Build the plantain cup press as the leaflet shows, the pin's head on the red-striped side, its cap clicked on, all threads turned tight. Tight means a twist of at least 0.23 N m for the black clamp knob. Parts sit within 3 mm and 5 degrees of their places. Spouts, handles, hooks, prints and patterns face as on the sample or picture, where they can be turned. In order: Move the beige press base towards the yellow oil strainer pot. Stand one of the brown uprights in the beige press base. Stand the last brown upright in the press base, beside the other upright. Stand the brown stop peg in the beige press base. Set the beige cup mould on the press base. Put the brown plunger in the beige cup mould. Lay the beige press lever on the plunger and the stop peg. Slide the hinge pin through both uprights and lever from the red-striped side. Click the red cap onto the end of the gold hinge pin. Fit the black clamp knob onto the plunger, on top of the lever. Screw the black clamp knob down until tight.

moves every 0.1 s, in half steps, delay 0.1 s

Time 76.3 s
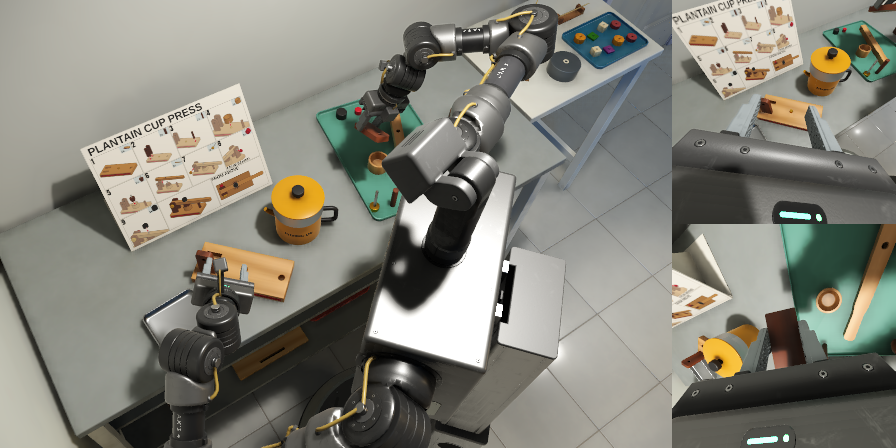C558 R539806511468595505588528539038e622723507 L464787400495552585597524491060e457779287

R403486438476508499500 L515534521
R406488433477508498500 L506520510500502500500
R412490428477506498500 L501506504
R414492421477506498500
R419494417477506498500
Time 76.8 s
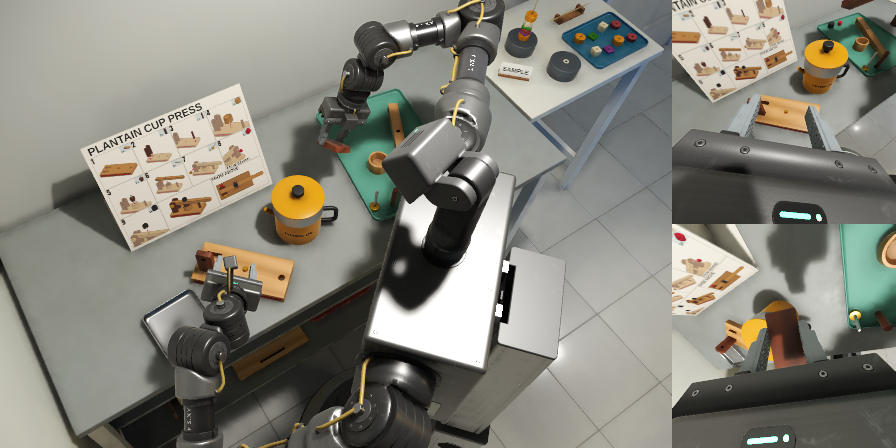C558 R515803494469594486590534526038e596725519 L467793404497553585596524488060e461786291

R423494413477506498500
R428496409477506498500
R433496405479506497500
R439498400479506497500
R444500398477506498500e408512494
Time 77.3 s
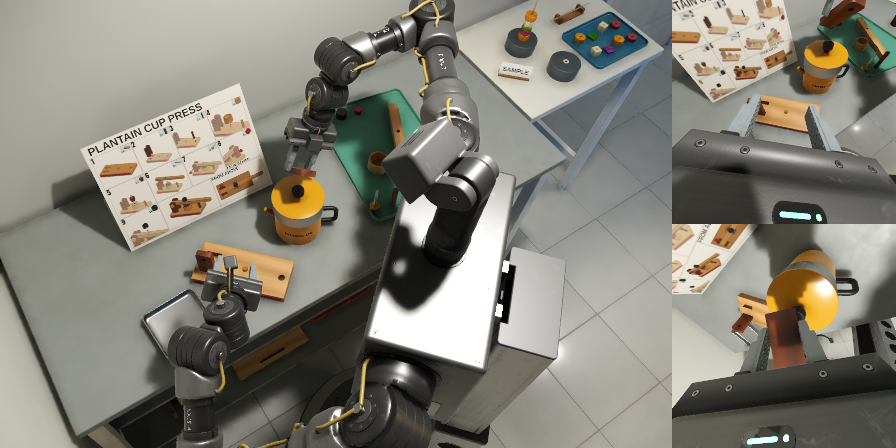C558 R496802471470591470593535515038e570729522 L467793404497553585596524488060e461786291

R452502397476506497500
R455502394475506495500
R458504392475506495500 L500500500
R456508393475506495500
R452512397474506494500
